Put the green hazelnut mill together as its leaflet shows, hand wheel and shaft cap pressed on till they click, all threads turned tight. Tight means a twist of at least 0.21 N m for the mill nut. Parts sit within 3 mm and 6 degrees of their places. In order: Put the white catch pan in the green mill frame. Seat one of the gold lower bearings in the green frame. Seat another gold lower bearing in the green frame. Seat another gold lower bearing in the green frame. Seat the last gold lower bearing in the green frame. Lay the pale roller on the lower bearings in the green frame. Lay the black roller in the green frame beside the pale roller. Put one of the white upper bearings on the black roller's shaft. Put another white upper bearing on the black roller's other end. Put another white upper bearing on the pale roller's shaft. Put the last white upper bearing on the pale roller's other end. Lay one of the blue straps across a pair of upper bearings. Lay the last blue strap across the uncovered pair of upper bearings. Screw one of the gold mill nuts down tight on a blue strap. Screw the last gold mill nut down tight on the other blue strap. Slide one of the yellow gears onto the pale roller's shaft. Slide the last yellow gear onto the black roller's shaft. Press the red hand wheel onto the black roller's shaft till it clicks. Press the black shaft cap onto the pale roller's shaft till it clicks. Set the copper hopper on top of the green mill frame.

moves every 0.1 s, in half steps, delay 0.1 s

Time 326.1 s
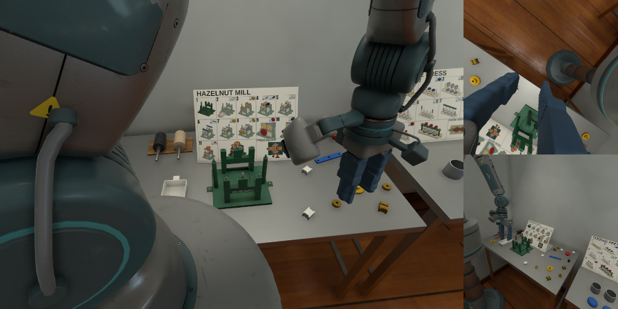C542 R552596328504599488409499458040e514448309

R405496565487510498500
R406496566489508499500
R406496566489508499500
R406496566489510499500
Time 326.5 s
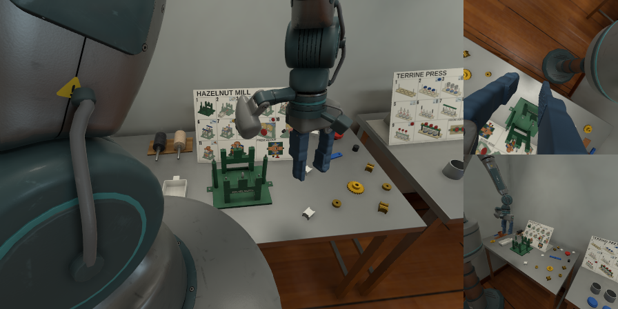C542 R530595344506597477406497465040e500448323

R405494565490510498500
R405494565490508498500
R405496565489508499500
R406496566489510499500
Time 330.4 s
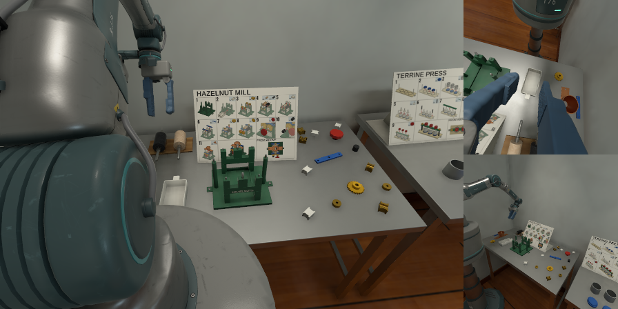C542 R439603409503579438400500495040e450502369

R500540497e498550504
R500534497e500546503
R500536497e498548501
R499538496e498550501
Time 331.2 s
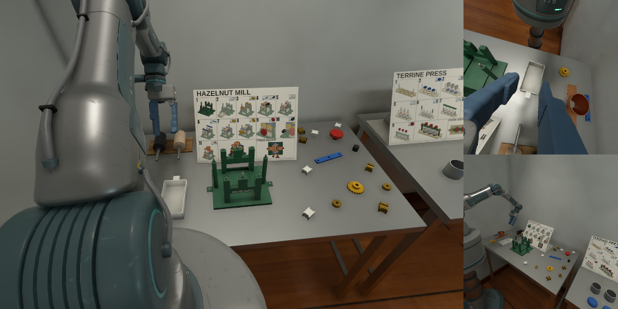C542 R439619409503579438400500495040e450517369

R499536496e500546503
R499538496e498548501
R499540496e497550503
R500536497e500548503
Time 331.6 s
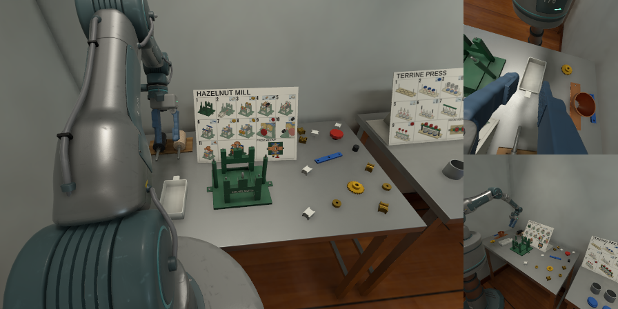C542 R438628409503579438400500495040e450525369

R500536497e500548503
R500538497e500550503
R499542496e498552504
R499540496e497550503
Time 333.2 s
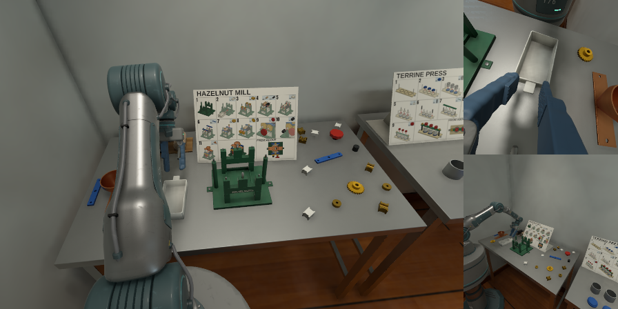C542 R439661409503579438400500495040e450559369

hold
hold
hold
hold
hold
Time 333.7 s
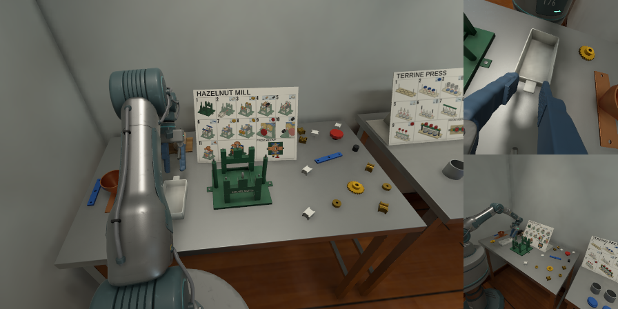C542 R439662409503579438400500495040e450561369

R503524497
R509550498502500499500
R509558498
R506546498
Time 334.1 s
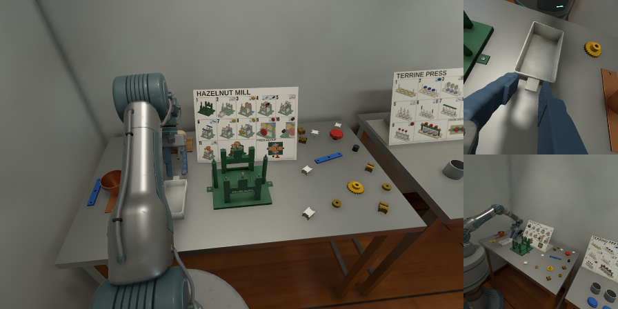C542 R440669409503579438400500495040e450564370

R502526496
R500508497
hold
hold
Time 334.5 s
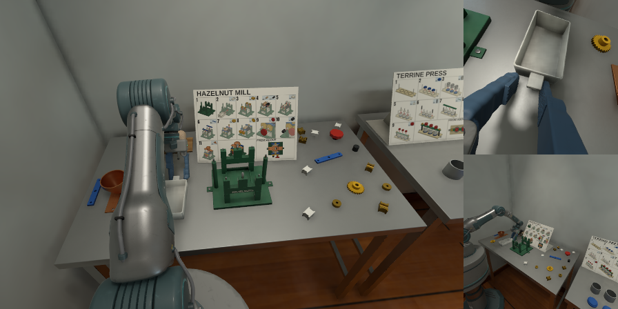C542 R440674409503579439400500495040e450568372

R500498497500502500460
hold
hold
hold
hold
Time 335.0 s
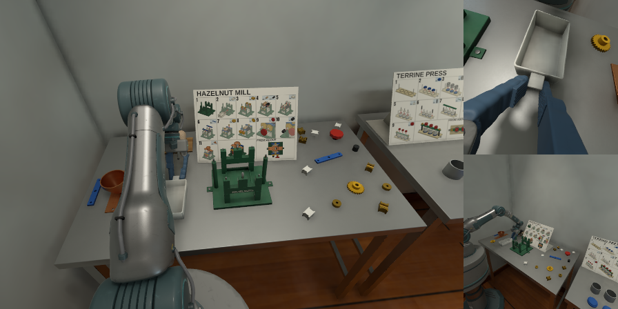C542 R440674409503579438400500496023e451568372

hold
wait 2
R499472487
R503446473
R509424452
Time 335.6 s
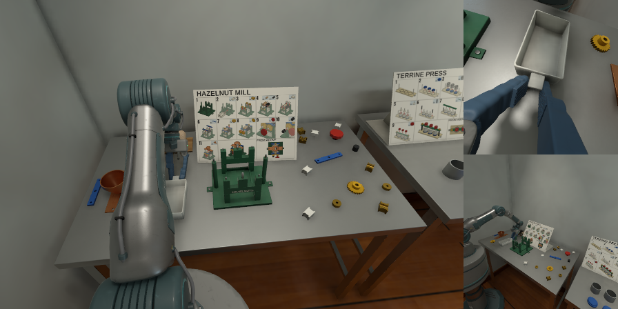C542 R440673408503579438400500496023e451566371

R514416434
R515412426
R513412424
R513414424
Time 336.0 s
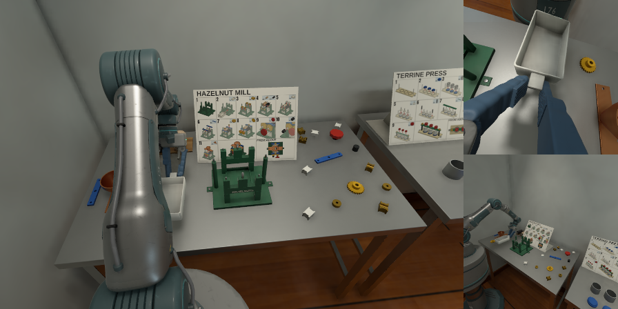C542 R443657396503580439400500496023e453547361

R513414424
R513416424
R512420428
R511434443
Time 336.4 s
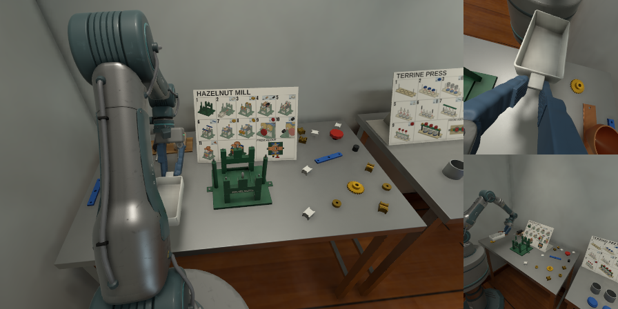C542 R446640381503580440400500496023e455529347

R508452458
R504474478
hold
hold
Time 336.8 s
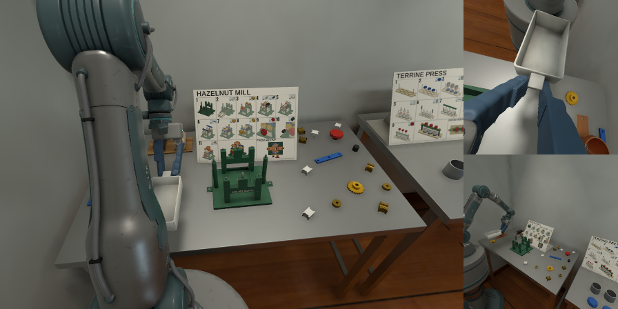C542 R448630372503579439400500496023e457521337

hold
hold
B499496498
B498490496
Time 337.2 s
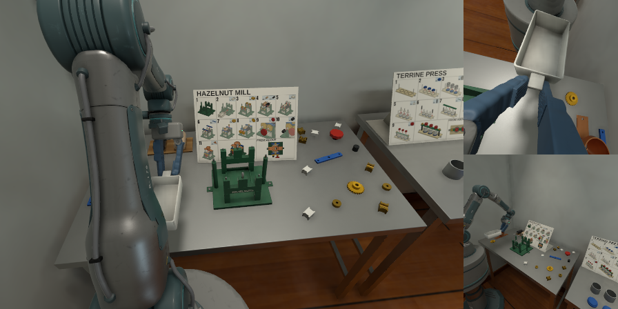C542 R448630372503579439400500496023e457521337

B496482492
B494474489
B492466486
B491460483
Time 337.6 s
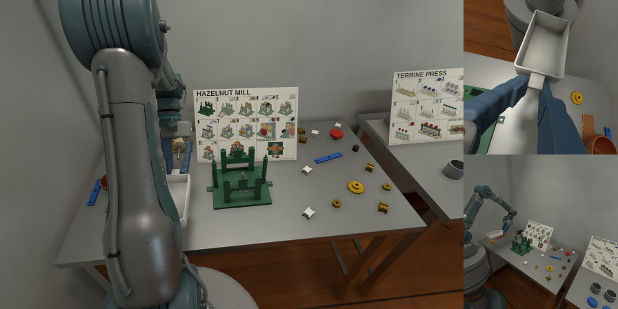C542 R456630374502579439400501498023e465521339

B489454480
B487448477
B486443475
B485438473
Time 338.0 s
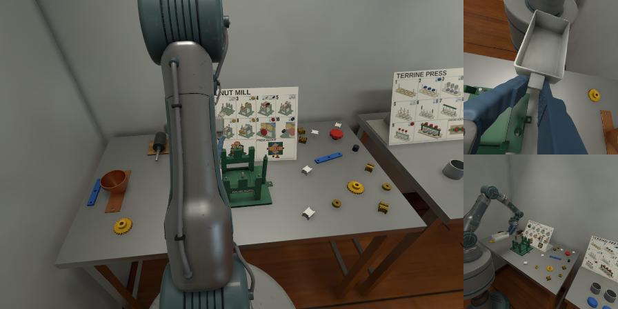C542 R485630381498579439400501505023e495521346

B484434472
B483431471
B483430470
B482428469
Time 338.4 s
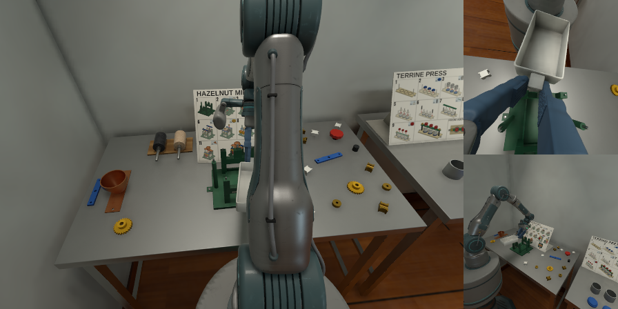C542 R517630386493579439401500512023e520521350

B482427468
B482428468
B482429469
B483431470
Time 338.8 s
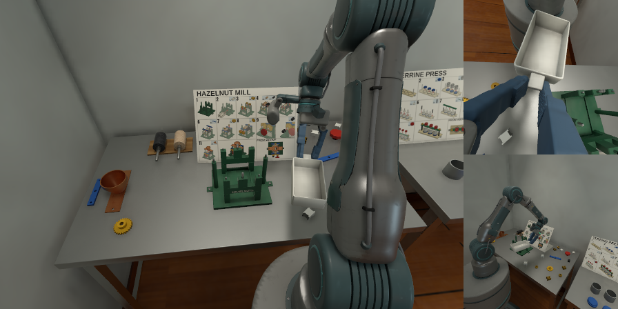C542 R562630389487579440402500522023e566521353

B484433471
B484437473
B485441475
B487447477
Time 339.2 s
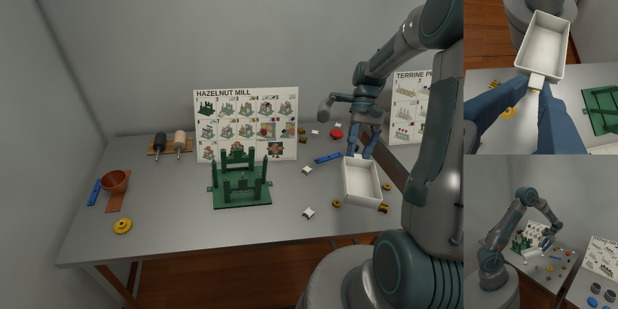C542 R595630388482579441404500529023e592521352

B489452479
B490458482
B492465485
B494472488
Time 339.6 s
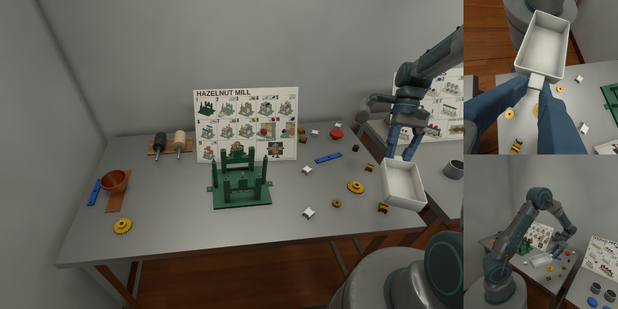C542 R622630386479579442406500535023e617521350

B495480491
B497487494
hold
hold
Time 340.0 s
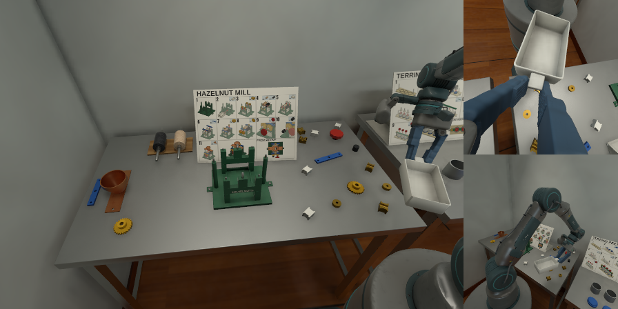C542 R635630384477579443407500538023e628521348

hold
hold
hold
hold
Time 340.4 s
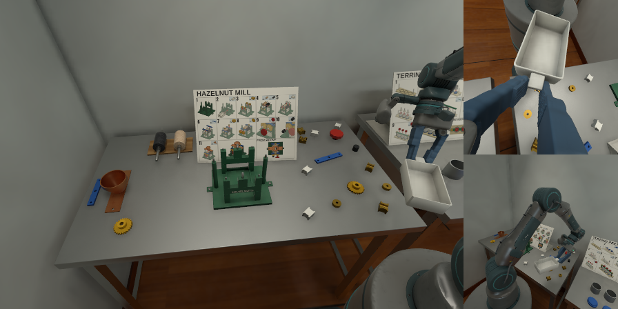C542 R635630384477579443407500537023e628521348

hold
R478498487500480500500
R456498475499458498500
R433496463497438497500
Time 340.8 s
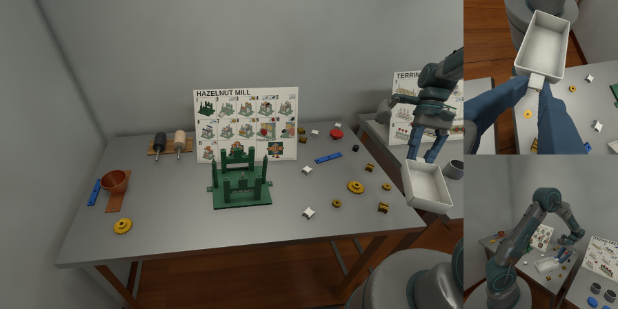C542 R632630382482579441404500529023e624520347

R425496460497428500500
R423498458497424500500
R423498458497424500500
R423498461497424500500
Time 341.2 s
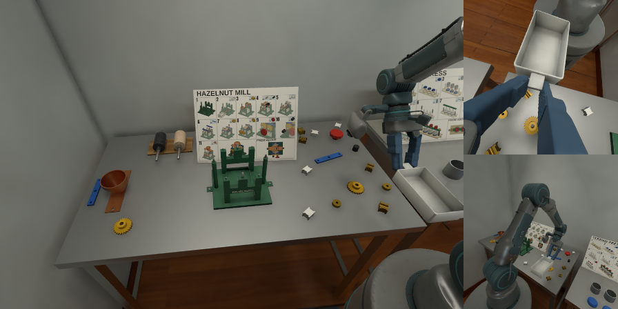C542 R619630376512578439401502483023e612517344

R423498464497424500500
R421498465496424501500
R421498465497424500500
R421498465497426500500
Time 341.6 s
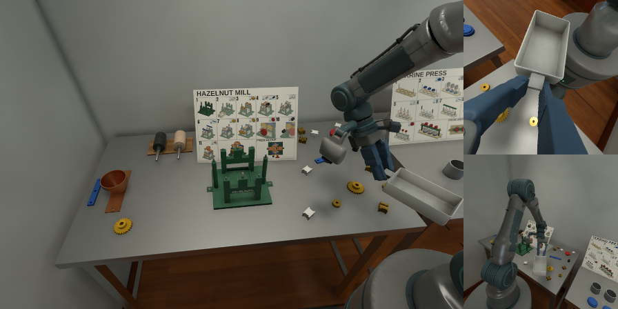C542 R603630368544577454426502432023e596513335

R421498465497426500500
R421498468497426500500
R421498468497426500500
R420498469497426500500
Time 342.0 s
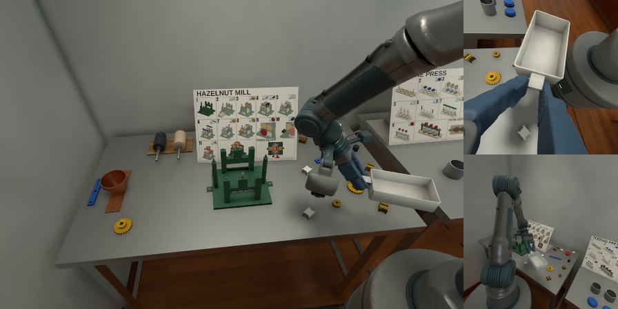C542 R586630361563576484474501404023e585511323

R420498469499426498500
R420498469500428500500
R421498471500428500500
R420498472502428499500
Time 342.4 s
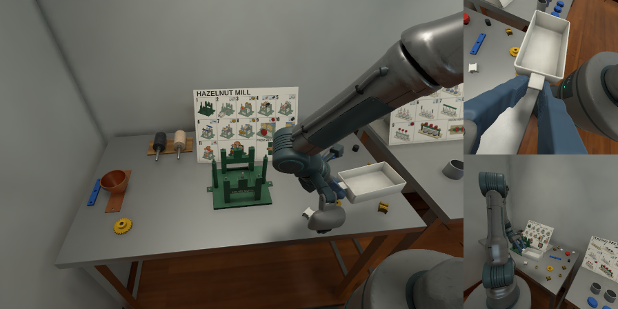C542 R567630354562575523534501406023e578509308

R418498471502430499500
R414498469502430499500
R417500469499428498500
R418510471500430500500
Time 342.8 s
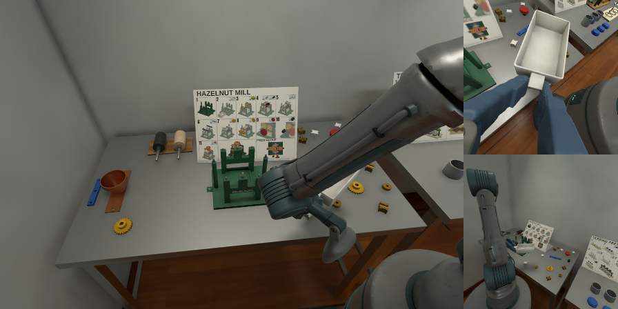C542 R549630348543573552577500436023e577508298

R423520470500434500500
R428540473502440499500
R432558474503446500500
R439578479501450502500
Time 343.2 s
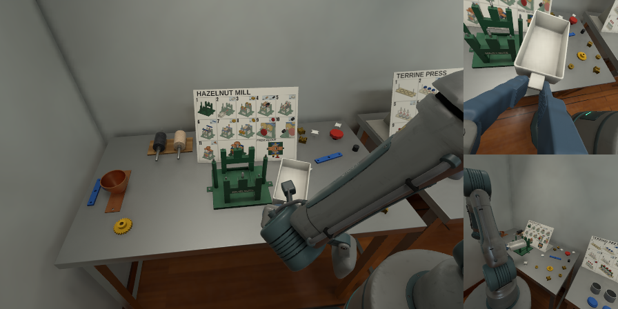C542 R534635342518573566597499474023e574509294

R446592478501454502500
R452598478501458502500
R456594480501462502500
R472578487498474501500
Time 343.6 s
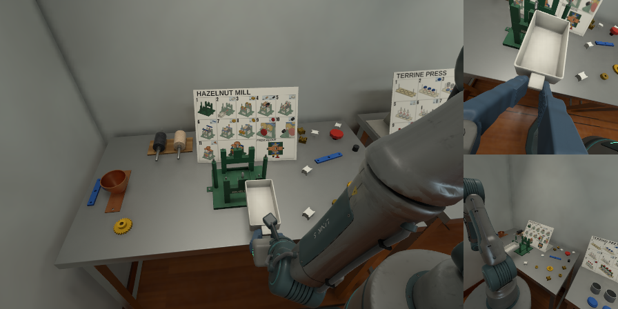C542 R520656337492572569599499512023e552521291

R488558495498488501500
R497530500
R500510500
hold
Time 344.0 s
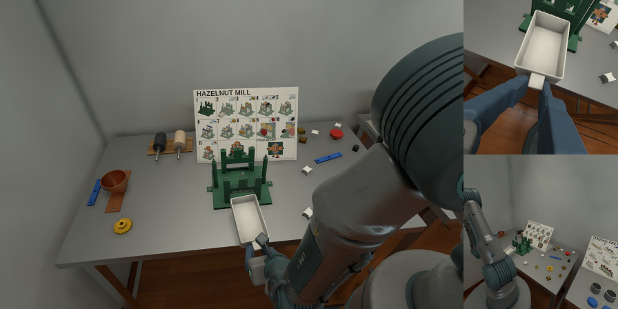C542 R517666336486572568598500520023e545527291

hold
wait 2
R506496500
R506496500503500500500
hold
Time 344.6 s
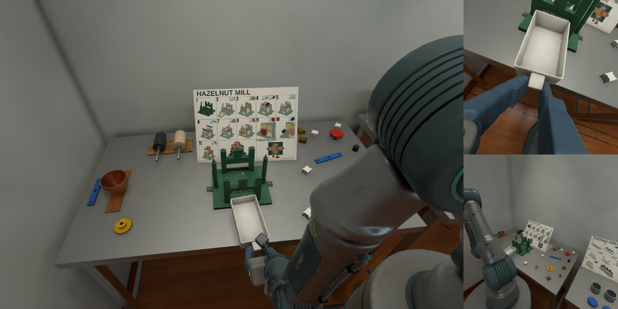C542 R518667336486572568598500520023e544527291

hold
hold
hold
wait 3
R503502503492498499500
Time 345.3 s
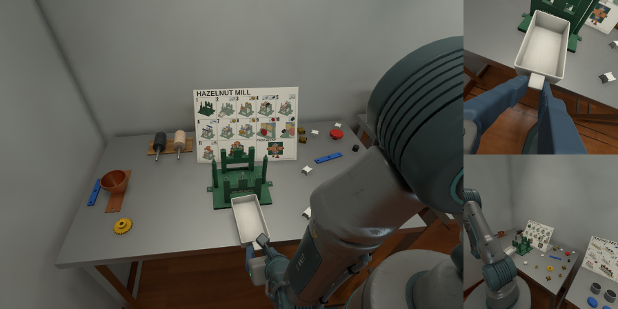C542 R518666336486572568598500520023e544527291

R504506507485498498500
R504506510483500499500
R499504508486500499500
R499506514492500499500
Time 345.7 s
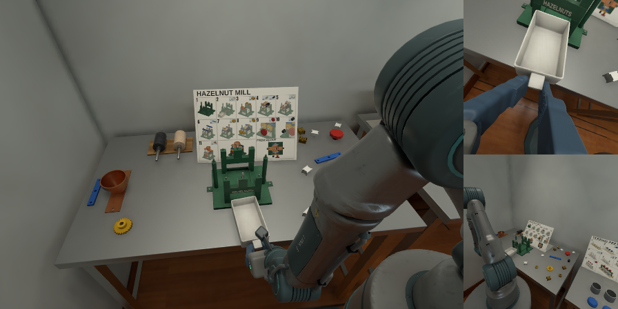C542 R518668337487579560598500521023e547525295

R500506521
R500504524
R500500521
R503498513
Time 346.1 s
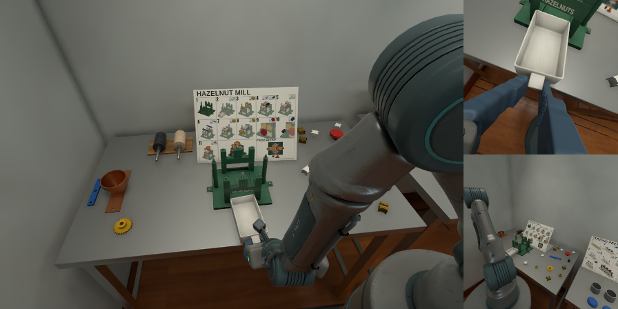C542 R517670342487580558598500521023e547525301

R507498505
R507498499
R506498500
R500498503501504502500
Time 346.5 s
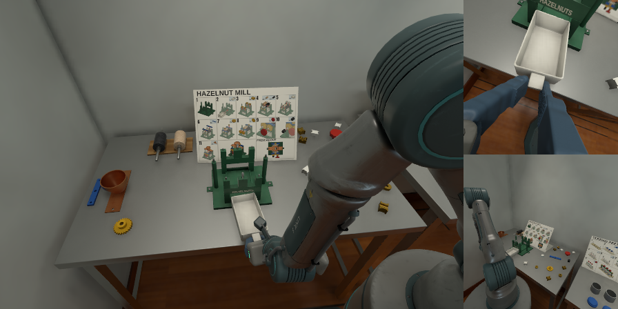C542 R518670343487580558598500521023e547526301

R494498505501506502500
R488500505500510500500
R485500508501512502500
R485500508501510502500
